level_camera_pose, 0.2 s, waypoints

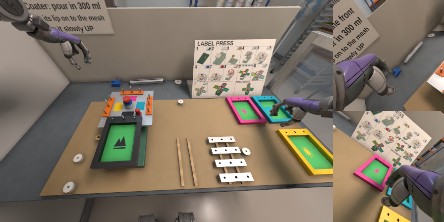R 476 379 279, 0 100 -1, -4 1 100, 38, tips 15 20 125, 24 73 125, 7 73 125, -10 40 66. L -363 232 467, 0 100 1, -22 0 -98, 38, tips 15 -20 125, 24 -74 125, 6 -74 126, -10 -41 66. Base. Head -2 50. Camera 462, 0 76 65, 100 0 0
R619595320500600499496501600038t500500500i500500500m500500500r500500500 L409558367500600501478500402038t500500500i500500500m500500500r500500500 B500500500 E500500

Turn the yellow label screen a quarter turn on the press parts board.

R632597315500600499496501600038 L409558367500600500478500402039
